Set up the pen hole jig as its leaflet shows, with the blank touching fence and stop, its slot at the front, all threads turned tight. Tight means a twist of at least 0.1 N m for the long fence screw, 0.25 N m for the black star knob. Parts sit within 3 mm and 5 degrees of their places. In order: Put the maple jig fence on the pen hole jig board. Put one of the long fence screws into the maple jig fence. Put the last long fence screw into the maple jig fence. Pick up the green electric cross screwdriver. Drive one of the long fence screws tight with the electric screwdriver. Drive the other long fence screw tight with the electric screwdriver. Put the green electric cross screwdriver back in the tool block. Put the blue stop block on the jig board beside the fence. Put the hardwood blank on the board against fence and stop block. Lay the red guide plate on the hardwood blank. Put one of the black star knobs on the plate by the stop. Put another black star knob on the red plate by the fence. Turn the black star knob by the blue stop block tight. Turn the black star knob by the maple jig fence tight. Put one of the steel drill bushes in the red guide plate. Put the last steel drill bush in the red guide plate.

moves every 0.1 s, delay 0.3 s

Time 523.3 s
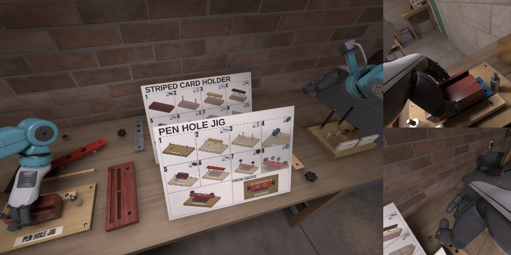C544 R583566361455571554577500564007t517531607i518563608m506543574e626561264 L388623298467594491475500597049t514485624i520421625m504420625e375556268 E500545

L500512500
L499508501
L498504502
L497502502
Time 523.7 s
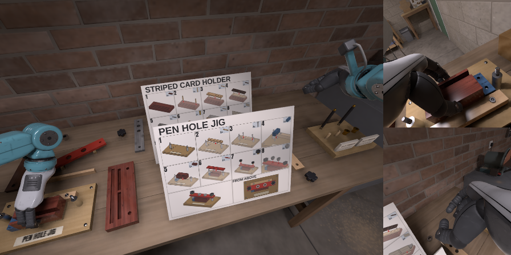C544 R583566361455571554577500564007t517531607i518563608m506543574e626561264 L389629298467594491475501597049t515485624i520421625m504420625e377558269 E500545

hold
L497501502
hold
hold
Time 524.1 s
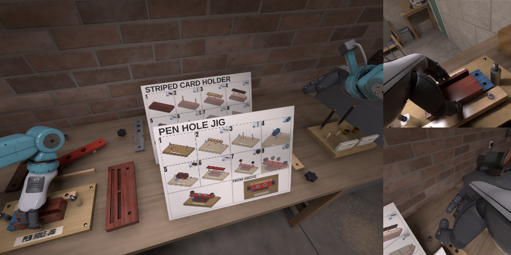C544 R583566361455571554577500564007t517531607i518563608m506543574e625561264 L388630299467594491475501597049t515485624i521421625m504420625e377559270 E500545

L500500500500500500500
hold
L499500501
hold
L500500500
hold
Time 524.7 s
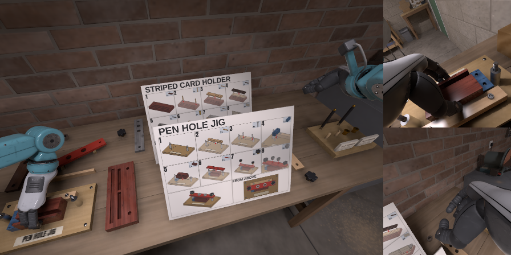C544 R583566361455571554577500564007t517531607i518563608m506543574e626561264 L388630299467594491475501597049t515485624i520421625m504420625e377559270 E500545

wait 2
Lt505458486i500529493
L499500501t502479496i500514498m500508498
L498501502t499500500i499500500m500500501
Lt500501500i499499500m500499500
L498501502t500502500i500499500m500499500
Lt500502500i500499500m500499499
L499500501501500501500t500503500i500498500m500498500
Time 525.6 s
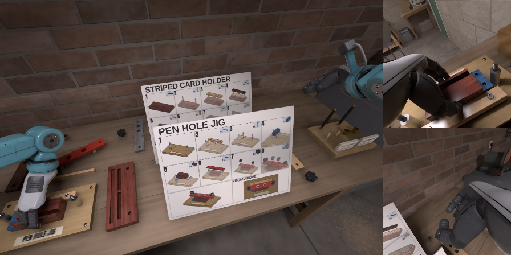C544 R583566361455571554577500564007t517531607i518563608m506543574e625561264 L388630299467594490475501597051t515485624i521419625m504419626e377559270 E500545

Lt500509500i500493500m500492500
Lt501509500i501490500m500490500
Lt501506500i501493500m500493500
Lt500501500i501499500m500500499
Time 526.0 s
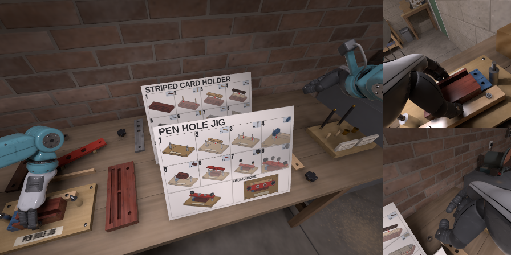C544 R583566361455571554577500564007t517531607i518563608m506543574e626561264 L388631299467594491475501597057t514488624i520416625m504416626e377559270 E500545

Li500504500m500504500
Lt500499500i500504500
hold
hold
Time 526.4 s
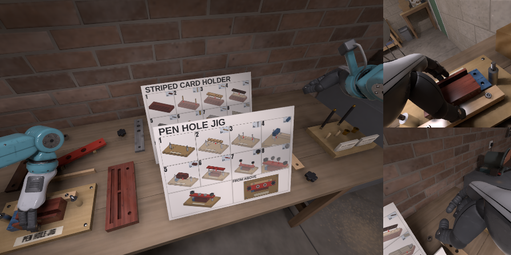C544 R583566361455571554577500564007t517531607i518563608m506543574e626561264 L387631299466594491475500597072t515495624i521408625m504408625e377559270 E500545

L500499500
hold
hold
hold
Lt500494500i500506500m500506500
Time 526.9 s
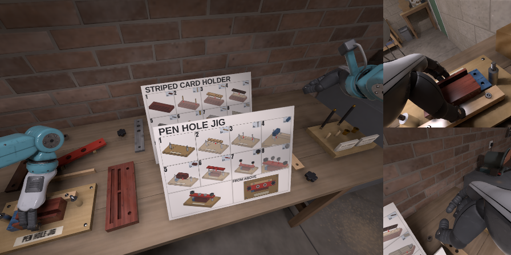C544 R583566361455571554577500564007t517531607i518563608m506543574e626561264 L388630299466594491475500597069t515495624i521411625m504411626e377559270 E500545

Lt500489500i500512500m500512500
Lt500489500i500512500m500512500
Lt500501500i500499500m500499499
L500500502500500500500t500499500i500501500m501499499
Lt501492499i500505499m501501498
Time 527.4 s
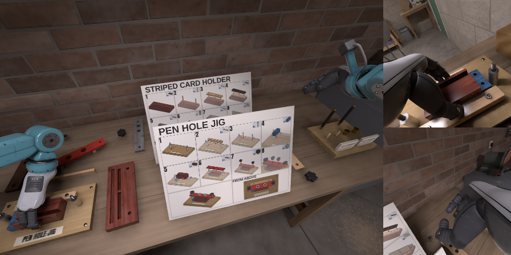C544 R583566361455571554577500564007t517531607i518563608m506543574e626561264 L388630299466594491475500597056t515488624i521417626m504417626e377559270 E500545

L500500501t501488499i500509499m500504499
Lt501486498i500513499m500507499
Li499513499m500509499
Lt501487498
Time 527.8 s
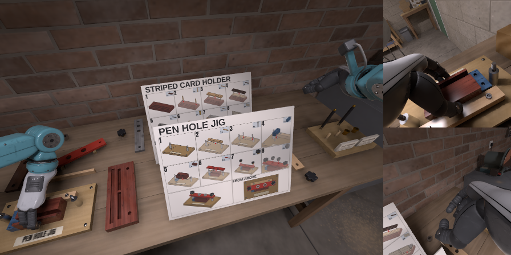C544 R583566361455571554577500564007t517531607i518563608m506543574e626561264 L388630299466594491475501597053t515484624i521417625m504416625e377559270 E500545

hold
hold
Lt501486498
L499500501
L498500501
hold
L498500501
hold
L498500501
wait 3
L498501501
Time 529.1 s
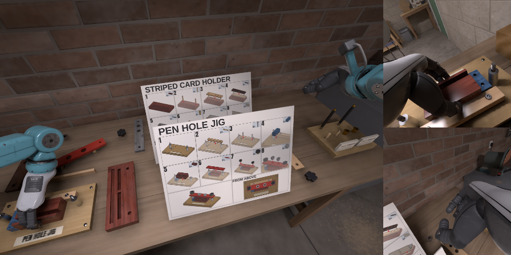C544 R583566361455571554577500564007t517531607i518563608m506543574e625561264 L387630299467594491475501597051t515484624i521418625m504418625e377559270 E500545

L497501501
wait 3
Lt501490499i500509500m500506500
L497500501t500497500i500503500m500502500
Lt500501500i500499500m500499500
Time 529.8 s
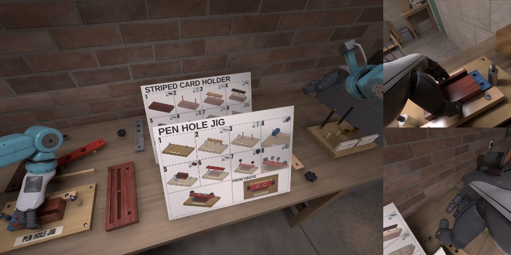C544 R583566361455571554577500564007t517531607i518563608m506543574e625561264 L387630299467594491475501597051t515484624i521418625m504418625e377559270 E500545

Lt500502500
Lt501502500i500499500m500499500
Lt500503500i500499500m500499500
Lt500507500i500495500m500495500
Lt500508500i500494500m501494500
Li501496500
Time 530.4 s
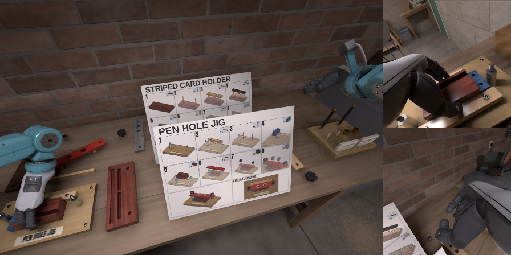C544 R583566361455571554577500564007t517531607i518563608m506543574e626561264 L386630299467594491475500597055t514486624i520415625m504415625e377559269 E500545

Li501500500m501500500
Lt501502500i500502500m500502500
Li500502500
hold
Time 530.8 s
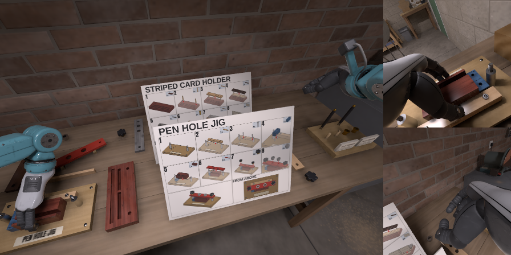C544 R583566361455571554577500564007t517531607i518563608m506543574e626561264 L386630299466594491475500597069t514493624i521410625m504409625e377559269 E500545

L500499500
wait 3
L501494500
L501485501t500498500i500502500m500503500
L502473503500497500500t500496500m500501500
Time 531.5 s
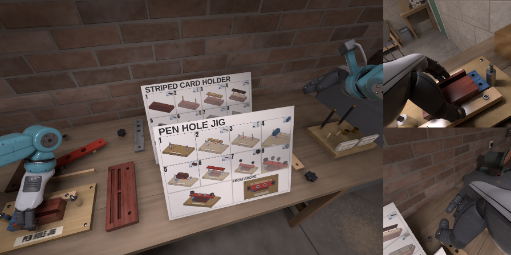C544 R583566361455571554577500564007t517531607i518563608m506543574e626561264 L386630299466594491475500597068t515495624i521412625m504411625e377558269 E500545

L503466504500494499500t500498500m500502500e496483501
L501472507500488499500t500495500i500503500m500502500e498485503
L500482510500483498500t500501500i500501500m500501500e500491503
L499489512501481498500t500501500
